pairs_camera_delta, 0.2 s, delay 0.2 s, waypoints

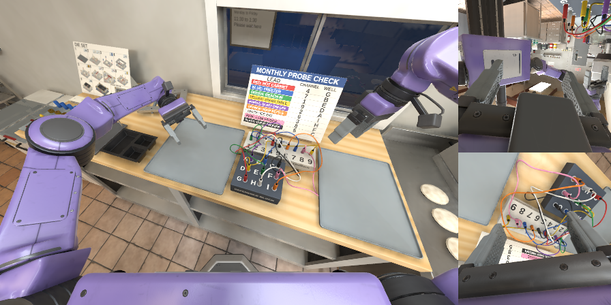R 336 -51 448, -22 59 77, -89 19 -40, 94. L -130 -69 532, 61 77 -19, 79 -56 26, 94. Base. Head 0 52. Camera 594, 0 -62 -78

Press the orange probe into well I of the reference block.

R: position x=+70 y=-18 z=+5 rotation rx=+11.1 ry=-14.3 rz=-4.5 grip=+1 | L: position x=-1 y=-1 z=-1 rotation rx=+0.2 ry=+0.1 rz=-0.1 | base forward=+0 left=+0 turn_left=+0.1 | head pan=+0.0 tilt=-0.1
